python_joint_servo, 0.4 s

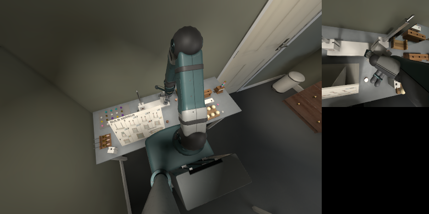R joints 7 40 125 18 34, 408 -13 250, -49 40 -77, 57 -52 -63, 0, tips 79 73 75, 20 40 112, 5 40 110. Torso joints 875. Base. Head -18 62. Camera 1 153 1028, 45 -14 -88, -31 -95 0
arm.servo_j([0.128, 0.695, 2.173, 0.320, 0.588])
arm.gripper.move(0.000)
arm.move_thumb(0.079, 0.073, 0.075)
arm.move_index(0.020, 0.040, 0.112)
arm.move_middle(0.005, 0.040, 0.110)
torso.move(0.875)
base.move(0.000, 0.000, 0.000)
head.move(-0.312, 1.082)

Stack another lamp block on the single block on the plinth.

arm.servo_j([0.077, 0.629, 2.137, 0.420, 0.338])
arm.move_thumb(0.054, 0.085, 0.071)
arm.move_index(0.020, 0.038, 0.112)
